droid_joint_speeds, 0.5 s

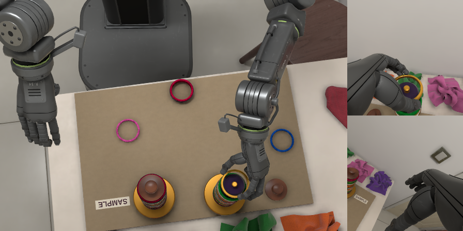R joints 132 28 -115 96 -88 67 -113, 563 -80 469, 0 0 -100, 100 0 0, 81, tips 13 -10 103, 18 89 104, 3 90 105, -11 90 102, -24 88 86. L joints 38 41 -31 92 30 -56 78, 663 264 240, 41 -48 -78, -81 -58 -6, 55, tips 13 -7 105, 20 -71 106, 5 -77 105, -9 -35 50, -18 -34 45. Torso joints 798. Camera 802 122 1370, -25 1 -97, 2 100 1

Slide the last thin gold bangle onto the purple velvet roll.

[0.00, 0.00, 0.00, 0.00, 0.00, 0.00, 0.00, 0.00, 0.000, 0.000, 0.000, 0.000, 0.000, 0.000, 0.000, 0.000, 0.000, 0.000, 0.000, 0.000, 0.000, 0.000, 0.000, -0.11, -0.05, -0.01, -0.10, -0.10, 0.15, 0.02, 0.51, 0.000, 0.000, 0.000, 0.000, 0.000, 0.000, 0.000, 0.000, 0.000, 0.000, 0.000, 0.000, 0.000, 0.000, 0.000, 0.000]
